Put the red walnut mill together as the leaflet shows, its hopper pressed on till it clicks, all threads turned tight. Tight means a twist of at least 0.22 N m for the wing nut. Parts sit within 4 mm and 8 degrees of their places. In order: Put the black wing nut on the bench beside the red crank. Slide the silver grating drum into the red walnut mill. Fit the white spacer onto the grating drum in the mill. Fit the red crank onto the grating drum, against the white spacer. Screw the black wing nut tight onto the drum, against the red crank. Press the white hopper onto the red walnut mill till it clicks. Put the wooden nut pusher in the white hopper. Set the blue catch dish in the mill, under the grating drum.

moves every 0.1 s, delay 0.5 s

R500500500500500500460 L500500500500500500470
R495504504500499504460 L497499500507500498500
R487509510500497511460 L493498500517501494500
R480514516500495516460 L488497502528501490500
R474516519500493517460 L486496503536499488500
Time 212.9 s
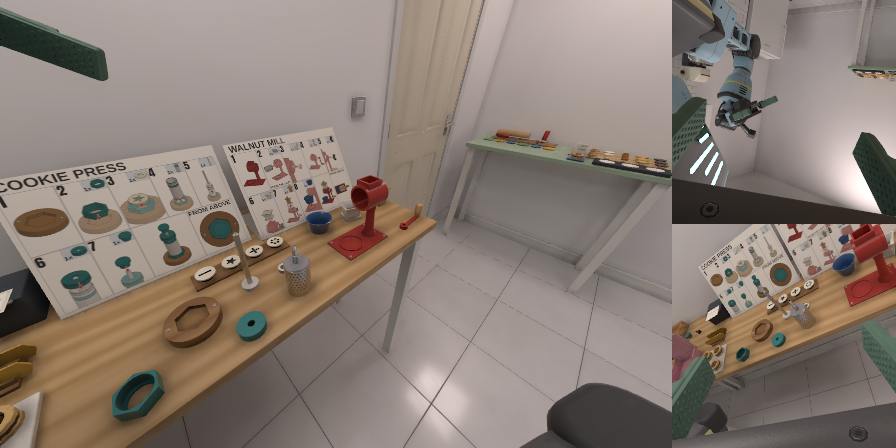C534 R582499290424538553565538566110e642554268 L459501287593537508493495600110e373530235

R471518520500492517500 L484496503540496488500
R470518521499491516500 L483496504540493489500
R469518521499491514500 L482497506540490490500
R468517522500491511500 L482499508539486492500
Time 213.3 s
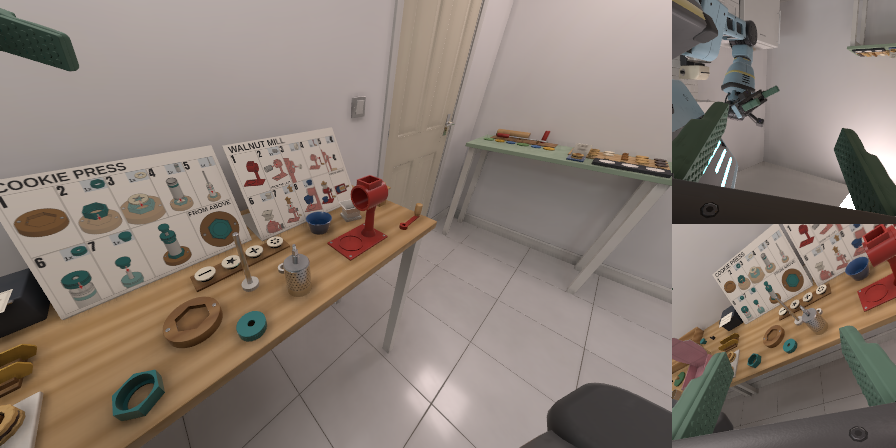C534 R579502293419530551559544568073e641559269 L457501287595530513493478597080e371533233

R467517521500491509500 L482500509537482494500
R467516521500491506500 L482501509535478496500
R467516522500492503500 L481503511533475499500
R467516522500493500500 L480504512530472501500
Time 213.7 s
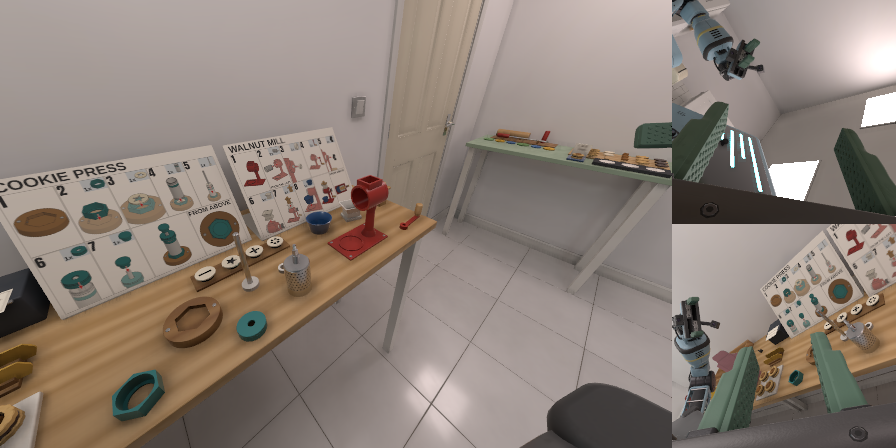C534 R565510303408507538535558574040e633581271 L449499289595496531477426563080e366552224

R469515520500494498500 L482504512524472502500
R474512517501496497500 L485504511518474503500
R477510516501497496500 L487504510514476504500
R480509514501498495500 L489505508511479505500
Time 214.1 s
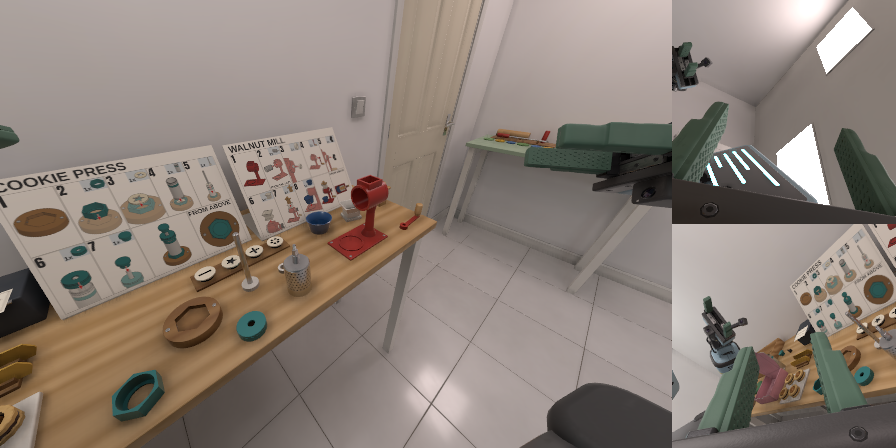C534 R551517313403498526520560577040e629587273 L441499294581470550461408507080e365565216

R483508512501498495500 L489505506508481505500e494465479
R485507510501499496500 L489505506505483505500e497474486
R486507510500500496500e495492512 L489505507504483505500e499481493
R485508511500500495500e490496516 L490505508504483505500
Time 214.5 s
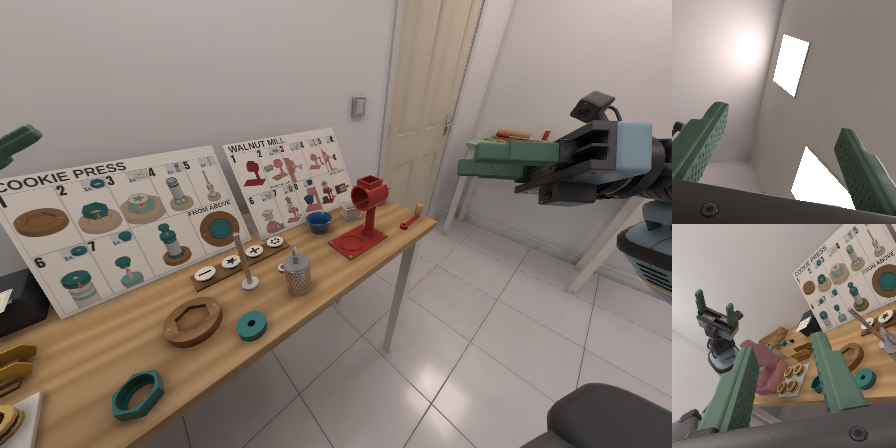C534 R538523321402502519516559579040e630581277 L435501299560455566471411466080e363563207

R480509514501499493500e488492521 L489507509502478508500
R475511518502499491500e485487525 L486510511500473512500
R472513521502500488500e479488529 L483513511497470516500
R469515523502501486500e471489533 L482514512494468519500
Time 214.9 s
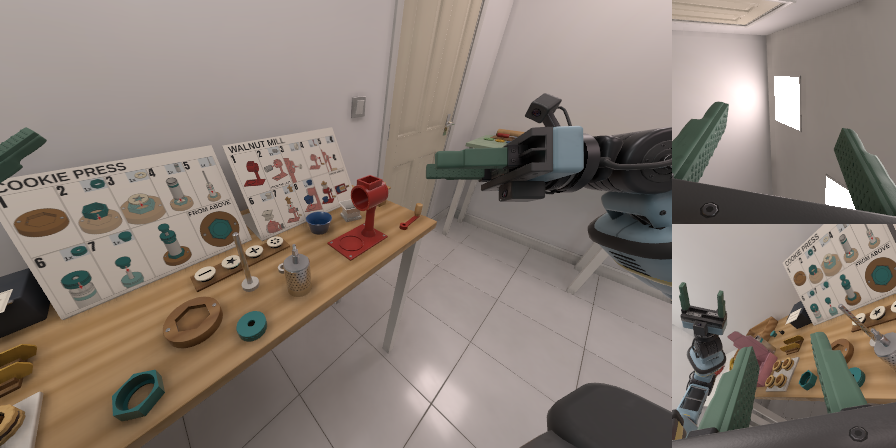C534 R532526326402508517519557580040e630575282 L430503301545452575489413451080e361551201

R468517525503503483500e466489534 L482516512490468522500
R468518527503504481500e463486534 L482517511485470524500
R469517527503505480500 L483517509481473525500
R470518527503505478500 L483518507477477525500
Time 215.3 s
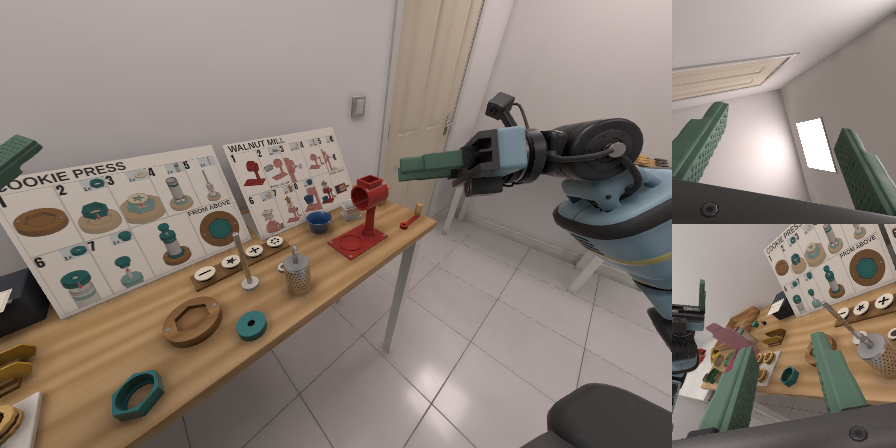C534 R523530332403519516524553581040e625572289 L425506305525455586516415450080e361546201

R471518528503506477500 L484517505474481526500
R472518528504506476500 L485517503472485527500
R475517527504506476500 L486516500470489527500
R478516525503506476500 L486516498469493526500
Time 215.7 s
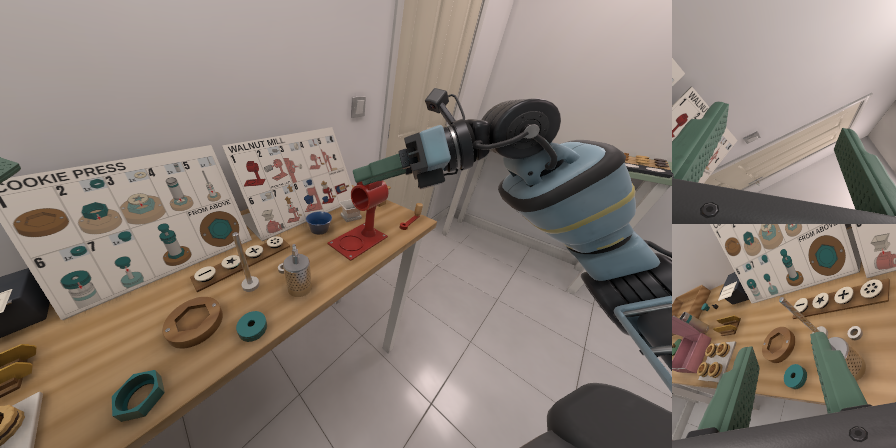C534 R510537343412542521539543582040e611567304 L418513310496474596560422481080e362539205

R482514522503506479500e461473509 L488514497470497523500e506485507
R486512518503504482500e468477505 L490512496474499519500e504494509
R491508513502503488500 L494508497482501513500e502500508
L498504498492501506500
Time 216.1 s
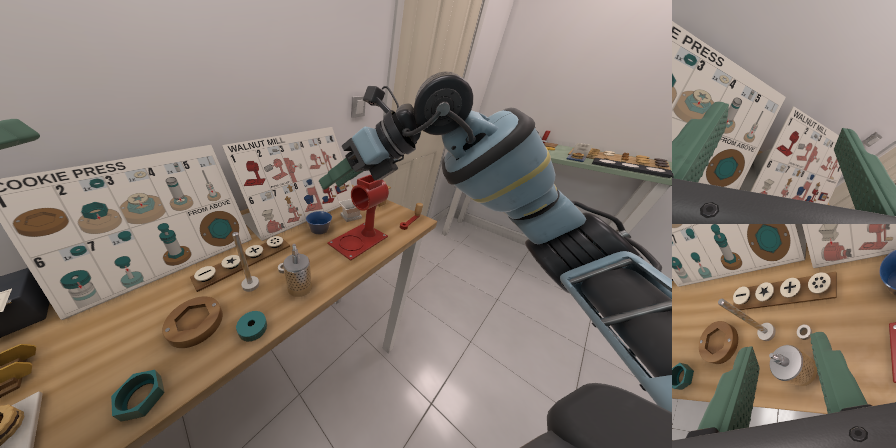C534 R497545355432568529557522579040e593557315 L411520312474505596585453525080e365529211

R500500501500500499500
hold
hold
B501501502
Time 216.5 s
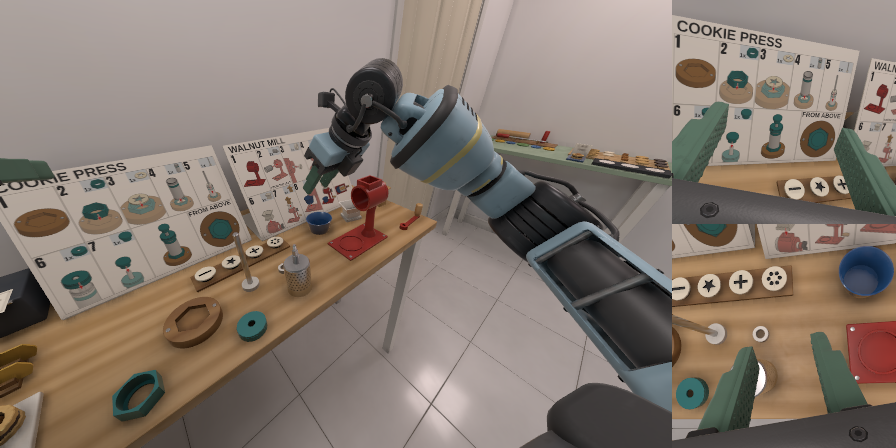C534 R490551364457583536566502575040e576547320 L406526310464532587592496540080e368522214

B503502509
R499500500 B506505519
B510508530
B513511540
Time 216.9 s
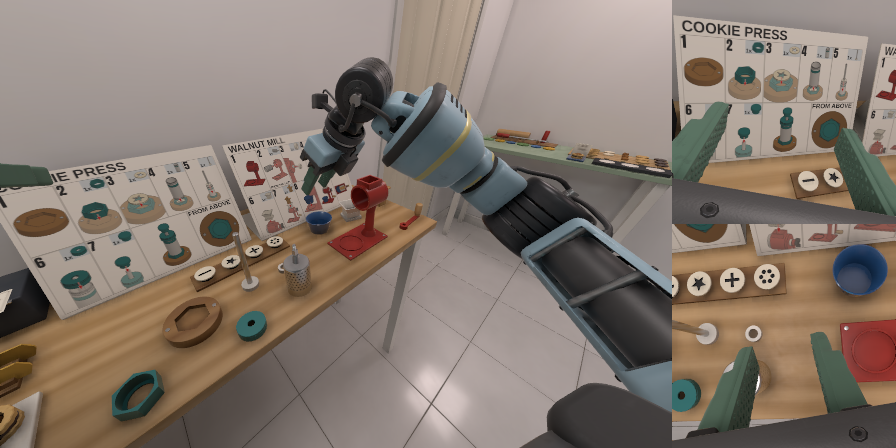C534 R490551365459584536566500575040e573545321 L406526310463534587592500539080e367523215

B516514549
B518516556
B520518563
B522520569
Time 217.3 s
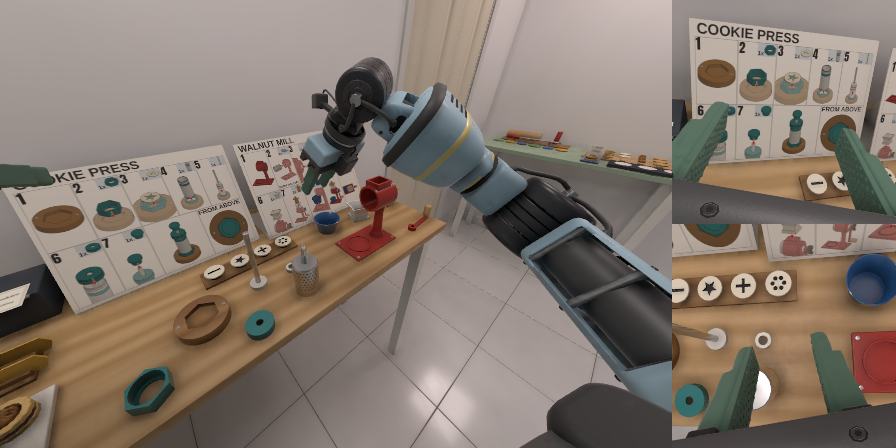C534 R490551365459584536566500575040e572545321 L406526310463534587592500539080e367523215

B523522574
B524523578
B525523580
B525523581
